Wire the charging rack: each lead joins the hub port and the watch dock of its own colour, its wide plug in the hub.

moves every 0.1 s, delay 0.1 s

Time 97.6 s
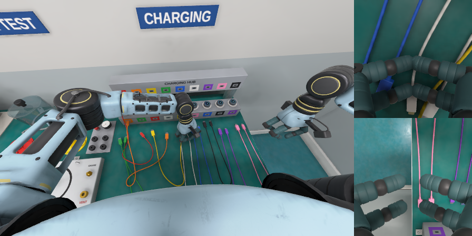C558 R593599296502598480400500490014t519485609i519515609m481515609r481485609e624545237 L513634309517597481412506452000t519504609i519494610m481494607r481505607e433561298 E494557

L499497499m500516484r500484484
L500495498i500521477
L500490497
L500482495499500502500
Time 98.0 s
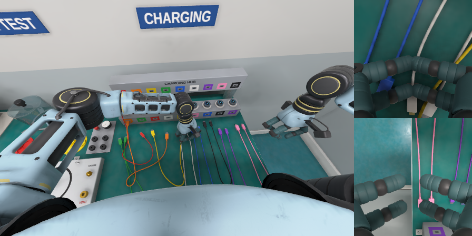C558 R593599296502598480400500490014t519485609i519515609m481515609r481485609e624545237 L513633309517597481412506452000t519504609i519495610m481494607r481505607e433560299 E494557

L499475493498501503500
L500473492498501504500
L500475492498501503500
L500482494e503489502
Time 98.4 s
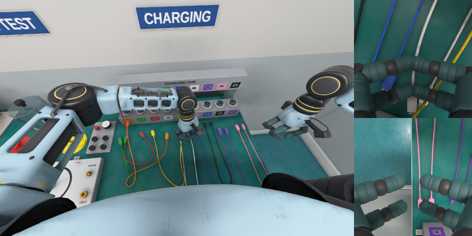C558 R593599296502598480400500490014t519485609i519515609m481515609r481485609e624545237 L513624307513597479412502453000t519504609i519495610m481494607r481505607e433556299 E494557

L499490497499501501500
hold
hold
hold
